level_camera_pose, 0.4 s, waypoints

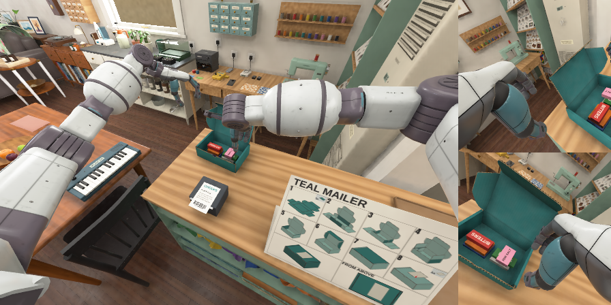R 45 493 538, -3 100 0, 43 2 90, 54, tips 21 21 153, 30 95 155, 6 95 154. L -197 412 766, 23 97 -4, -80 17 -57, 69, tips 21 -15 153, 30 -106 155, 6 -103 155. Base. Head 6 46. Camera 660, 0 72 70, 100 0 0
R511623384497600500543502590054t500500500i500500500m500500500 L451603442523597496420517443069t500500500i500500500m500500500 B500500500 E500500

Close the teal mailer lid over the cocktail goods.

R530618382484599495522508597050t500502500i500497500m500499500 L457609449521598494414516451061t500499500i500507500m500504500
